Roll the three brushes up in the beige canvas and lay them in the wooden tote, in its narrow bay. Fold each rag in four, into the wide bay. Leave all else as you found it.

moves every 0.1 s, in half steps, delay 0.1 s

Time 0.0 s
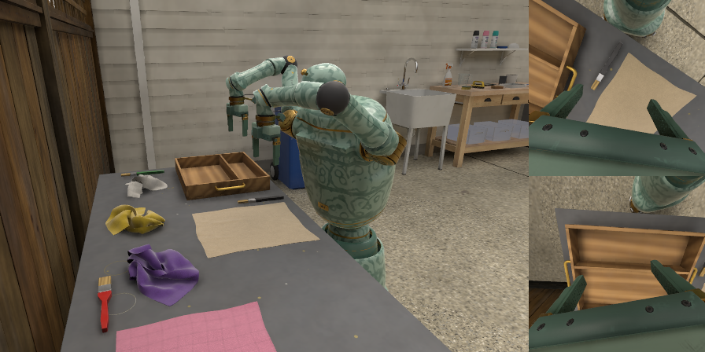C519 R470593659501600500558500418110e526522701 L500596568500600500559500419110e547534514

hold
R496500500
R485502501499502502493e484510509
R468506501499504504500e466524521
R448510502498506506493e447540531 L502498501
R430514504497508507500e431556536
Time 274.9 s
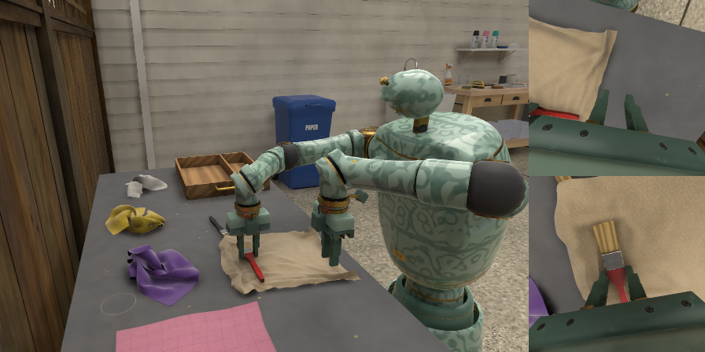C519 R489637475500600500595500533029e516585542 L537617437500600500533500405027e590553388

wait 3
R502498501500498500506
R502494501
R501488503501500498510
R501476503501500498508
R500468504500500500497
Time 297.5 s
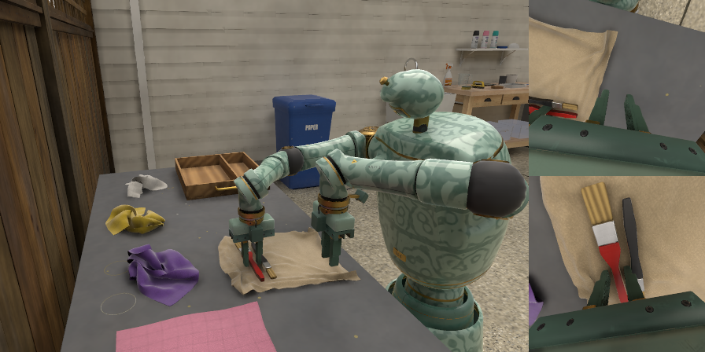C519 R492637467500600500594500535024e519586534 L537617437500600500533500405027e590553388

R500480500500500500497
R500470500
R500464504
R502466518
R503472537
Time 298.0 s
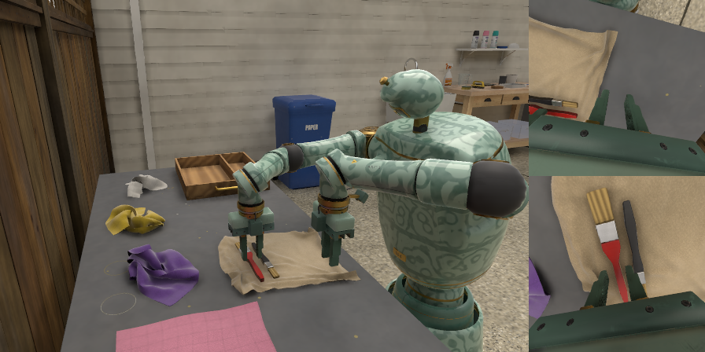C519 R491632467500600500594500534030e519583534 L537617437500600500533500405027e590553388

R505482562501502498500
R506490581501502498503
R505496594
R507498595
R506498596
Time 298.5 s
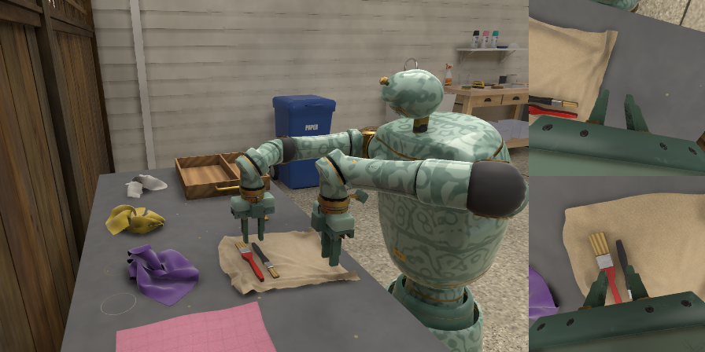C519 R492628486500600500594500534033e514581558 L537617437500600500533500405027e590553388

R506498596
R506498596
R508498597501500498503
R508498597
R506498596
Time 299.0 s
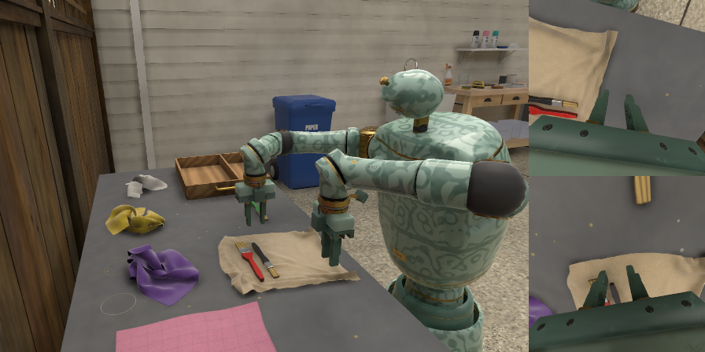C519 R493627509500600500594500534036e515581577 L537617437500600500533500405027e590553388

R506498596
R506498596501502498500
R506498596
R507498595500500500503
R505502588502500501500
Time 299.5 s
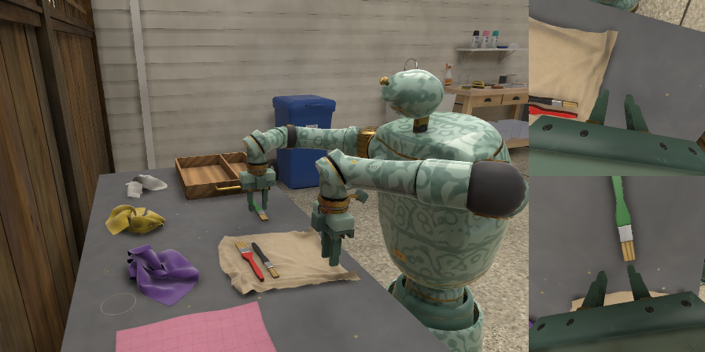C519 R494627534500600499595500533036e523582600 L537617437500600500533500405027e590553388

R504508579
R500518562
R498526544
R498530527
R499530519
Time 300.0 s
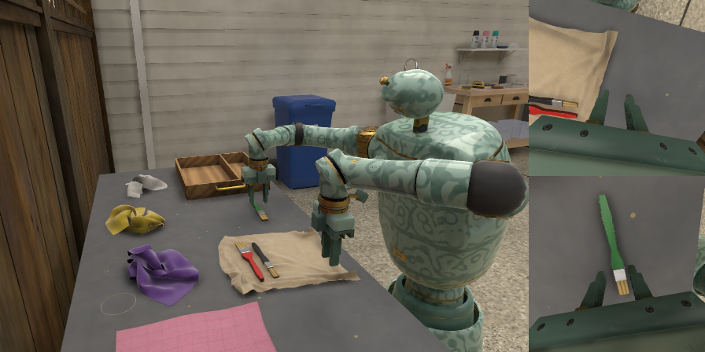C519 R494631552500600500595500533039e532583613 L537617437500600500533500405027e590553388

R500526511
R500522504
R500514500
R501508498
R500504500
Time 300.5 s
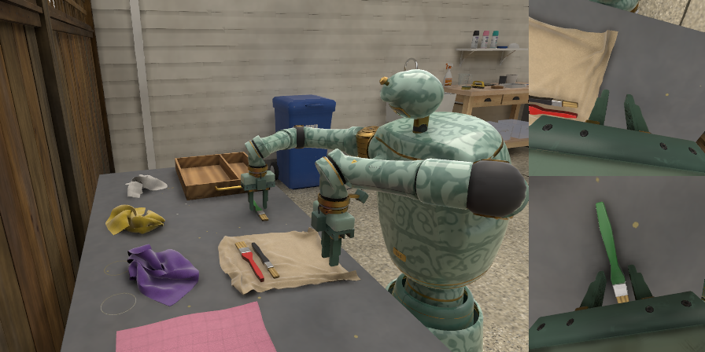C519 R494637554500600500594500533039e534586615 L537617437500600500533500405027e590553388

hold
hold
hold
R502498501500500500495
hold
R502498501500500500495
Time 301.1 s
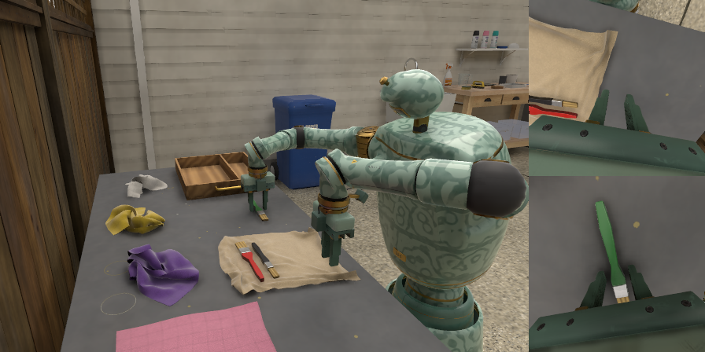C519 R494638554500600500595500533034e534586615 L537617437500600500533500405027e590553388

hold
R501498498500500500495
hold
R500500500500500500495
hold
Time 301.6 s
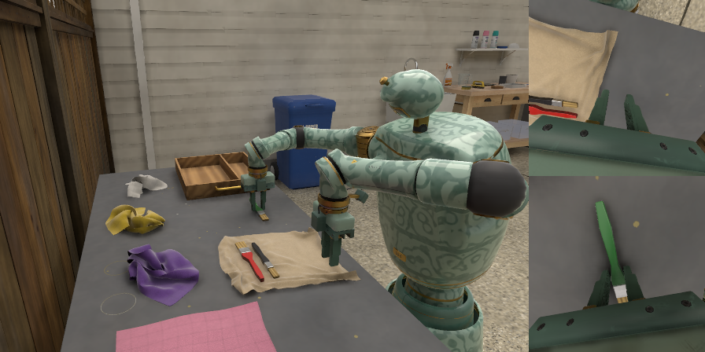C519 R494638554500600500595500533024e533586614 L537617437500600500533500405027e590553388

R502500501500500500495
hold
R502500501500500500504
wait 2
R500494500
R501486498
R501472496
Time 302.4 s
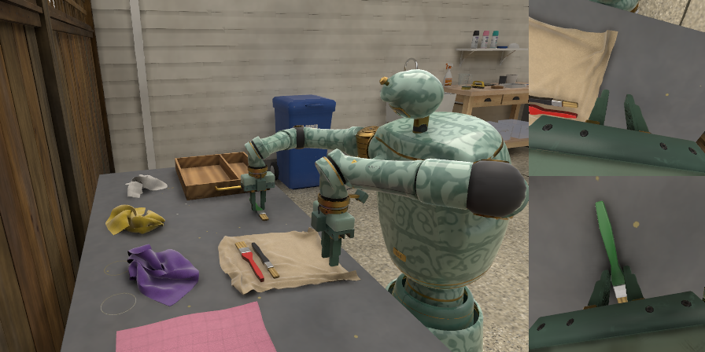C519 R494637554500600500595500533023e533586614 L537617437500600500533500405027e590553388

R502462494
R500458483
R499464470
R499472451500498500500
R499482434
